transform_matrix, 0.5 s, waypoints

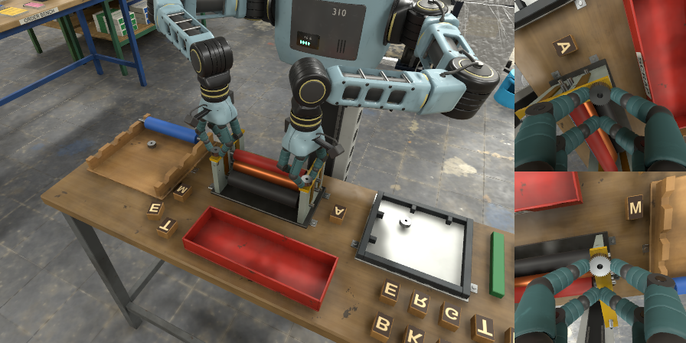R 491 -110 963, 0 0 -100, -13 -99 0, 20, tips 19 -18 130, 19 18 131, -19 4 127, -19 -7 127. L 499 100 962, -1 0 -100, 93 -37 -1, 19, tips 19 17 130, 19 -18 131, -19 -6 127, -19 5 127. Base. Camera 1025 273 1469, -65 -35 -67, -46 89 -1
right matrix: 0.991 -0.135 0.000 0.491 -0.135 -0.991 0.003 -0.110 0.000 -0.003 -1.000 0.963; gripper: 0.020; thumb: 0.019 -0.018 0.130; index: 0.019 0.018 0.131; middle: -0.019 0.004 0.127; ring: -0.019 -0.007 0.127
left matrix: 0.365 0.931 -0.006 0.499 0.931 -0.365 0.004 0.100 0.001 -0.006 -1.000 0.962; gripper: 0.019; thumb: 0.019 0.017 0.130; index: 0.019 -0.018 0.131; middle: -0.019 -0.006 0.127; ring: -0.019 0.005 0.127
base: 0.000 0.000 0.000

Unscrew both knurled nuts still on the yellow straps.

right matrix: 0.411 0.912 -0.005 0.502 0.912 -0.411 0.000 -0.129 -0.002 -0.005 -1.000 0.963; gripper: 0.005; thumb: 0.019 -0.002 0.125; index: 0.019 -0.006 0.120; middle: -0.019 -0.008 0.120; ring: -0.019 0.005 0.121
left matrix: -0.778 0.628 -0.004 0.521 0.628 0.778 0.000 0.105 0.003 -0.003 -1.000 0.962; gripper: 0.005; thumb: 0.019 0.001 0.124; index: 0.019 0.005 0.120; middle: -0.019 0.007 0.120; ring: -0.019 -0.007 0.121
